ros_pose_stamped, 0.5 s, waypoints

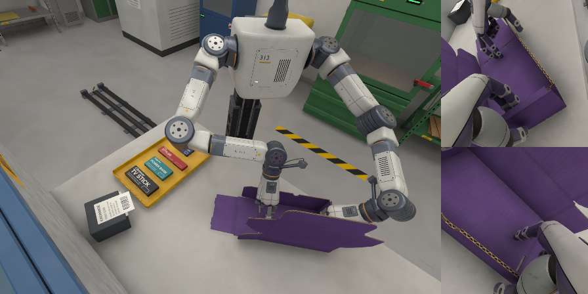R 509 -57 908, -20 5 -98, 96 -19 -20, 81, tips 20 13 124, 23 103 125, 8 115 122, -10 40 66, -21 39 60. L 626 135 932, 2 4 -100, 31 95 4, 19, tips 16 -29 125, 24 -63 125, 6 -63 125, -9 -42 53, -22 -41 54. Base. Camera 876 -350 1663, -65 15 -74, 15 99 8
right_pose: {position: {x: 0.5090, y: -0.0566, z: 0.9079}, orientation: {x: -0.768, y: -0.633, z: 0.062, w: 0.081}}
right_gripper: {position: 0.0810}
right_thumb: {thumb_x: 0.0204, thumb_y: 0.0133, thumb_z: 0.1244}
right_index: {index_x: 0.0232, index_y: 0.1033, index_z: 0.1251}
right_middle: {middle_x: 0.0076, middle_y: 0.1152, middle_z: 0.1221}
right_ring: {ring_x: -0.0097, ring_y: 0.0404, ring_z: 0.0661}
right_little: {little_x: -0.0213, little_y: 0.0394, little_z: 0.0599}
left_pose: {position: {x: 0.6264, y: 0.1348, z: 0.9322}, orientation: {x: 0.155, y: 0.988, z: 0.020, w: 0.005}}
left_gripper: {position: 0.0190}
left_thumb: {thumb_x: 0.0159, thumb_y: -0.0293, thumb_z: 0.1250}
left_index: {index_x: 0.0235, index_y: -0.0635, index_z: 0.1251}
left_middle: {middle_x: 0.0062, middle_y: -0.0632, middle_z: 0.1245}
left_ring: {ring_x: -0.0093, ring_y: -0.0420, ring_z: 0.0528}
left_little: {little_x: -0.0215, little_y: -0.0407, little_z: 0.0539}
base: {forward: 0.0000, left: 0.0000, turn_left: 0.000}

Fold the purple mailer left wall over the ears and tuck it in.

right_pose: {position: {x: 0.5072, y: -0.0572, z: 0.9001}, orientation: {x: -0.766, y: -0.631, z: 0.075, w: 0.095}}
right_gripper: {position: 0.0787}
right_thumb: {thumb_x: 0.0204, thumb_y: 0.0136, thumb_z: 0.1245}
right_index: {index_x: 0.0231, index_y: 0.1035, index_z: 0.1254}
right_middle: {middle_x: 0.0080, middle_y: 0.1123, middle_z: 0.1241}
right_ring: {ring_x: -0.0099, ring_y: 0.0397, ring_z: 0.0662}
right_little: {little_x: -0.0211, little_y: 0.0393, little_z: 0.0598}
left_pose: {position: {x: 0.6264, y: 0.1348, z: 0.9342}, orientation: {x: 0.156, y: 0.988, z: 0.016, w: 0.004}}
left_gripper: {position: 0.0169}
left_thumb: {thumb_x: 0.0148, thumb_y: -0.0309, thumb_z: 0.1244}
left_index: {index_x: 0.0234, index_y: -0.0623, index_z: 0.1248}
left_middle: {middle_x: 0.0062, middle_y: -0.0619, middle_z: 0.1240}
left_ring: {ring_x: -0.0093, ring_y: -0.0418, ring_z: 0.0559}
left_little: {little_x: -0.0218, little_y: -0.0397, little_z: 0.0551}
base: {forward: -0.0002, left: 0.0000, turn_left: 0.000}
